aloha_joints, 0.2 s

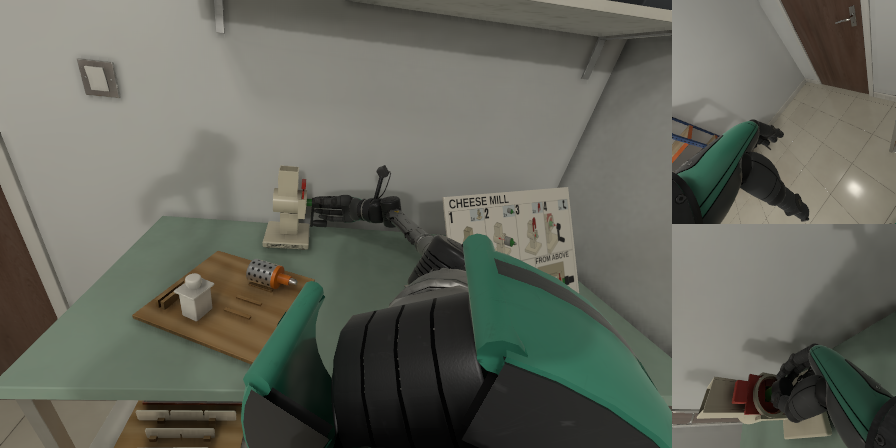R joints 152 114 -131 42 -38 44 -156, 333 -845 130, 96 27 -6, 22 -89 -39, 20, tips 17 32 124, 22 65 125, 4 68 126, -13 61 122, -28 63 109. L joints 126 45 -59 92 86 -116 45, 434 205 495, 0 0 -100, -100 0 0, 96, tips 15 12 123, 21 -106 124, 4 -106 125, -13 -107 122, -28 -104 102. Torso joints 256. Base. Head -73 26. Camera 78 -88 478, 22 -86 -46, -95 -30 11
[2.202, 0.786, -1.038, 1.613, 1.495, -2.017, 0.787, 1.00, 0.015, 0.012, 0.123, 0.021, -0.106, 0.124, 0.004, -0.106, 0.125, -0.013, -0.107, 0.122, -0.028, -0.104, 0.102, 2.647, 1.998, -2.283, 0.726, -0.668, 0.765, -2.731, 0.21, 0.017, 0.032, 0.124, 0.022, 0.065, 0.125, 0.004, 0.068, 0.126, -0.013, 0.061, 0.122, -0.028, 0.063, 0.109, 0.256, 0.000, 0.000, 0.000, -1.266, 0.448]

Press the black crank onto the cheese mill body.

[2.202, 0.787, -1.038, 1.613, 1.495, -2.017, 0.787, 1.00, 0.015, 0.012, 0.123, 0.021, -0.106, 0.124, 0.004, -0.106, 0.125, -0.013, -0.107, 0.122, -0.028, -0.104, 0.102, 2.644, 1.997, -2.284, 0.734, -0.668, 0.757, -2.727, 0.22, 0.017, 0.032, 0.124, 0.022, 0.066, 0.125, 0.004, 0.069, 0.126, -0.013, 0.063, 0.122, -0.028, 0.065, 0.109, 0.256, 0.000, 0.000, 0.000, -1.266, 0.448]
